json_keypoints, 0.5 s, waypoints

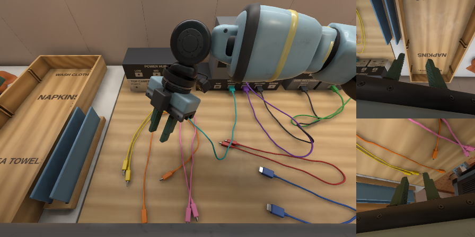R 410 47 110, -36 35 -87, -70 -72 1, 31. L 461 389 235, 26 -6 -96, 26 97 0, 45. Base. Head 0 53. Camera 211 0 428, 60 0 -80, 0 -100 0
{"right": {"points": [453.6, 5.6, 214.0, 427.8, 65.3, 110.0, 392.3, 29.0, 110.4]}, "left": {"points": [429.8, 396.9, 350.8, 469.1, 420.7, 235.2, 452.1, 357.6, 234.9]}, "base": [0.0, 0.0, 0.000], "head": [0.001, 0.924]}

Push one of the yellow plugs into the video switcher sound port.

{"right": {"points": [422.0, 105.0, 210.3, 366.6, 139.4, 106.4, 358.5, 89.3, 106.5]}, "left": {"points": [429.8, 397.0, 351.1, 469.2, 420.7, 235.6, 452.1, 357.7, 235.3]}, "base": [0.2, 0.0, 0.000], "head": [0.001, 0.922]}
